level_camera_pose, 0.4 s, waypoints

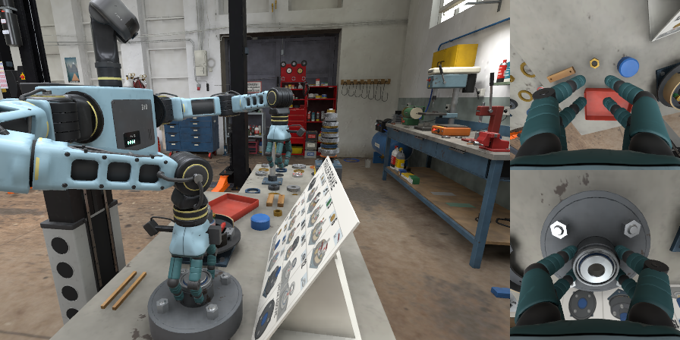R -117 341 452, -1 100 0, 15 0 99, 48, tips 19 -31 130, 19 34 131, -19 34 131, -19 -31 131. L 82 218 938, 0 100 0, -51 0 -86, 25, tips 19 21 131, 19 -21 131, -19 -21 132, -19 20 131. Base. Camera 1258, 0 25 97, 100 1 0
R471585363499600500515500599048t500500500i500500500m500500500r500500500 L520555485500600500449500414025t500500500i500500500m500500500r500500500 B500500500

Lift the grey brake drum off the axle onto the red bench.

R471585363500600500515500599034t500533487i500450475m500450474r500549473 L520554485500600500449500414025 B500501500
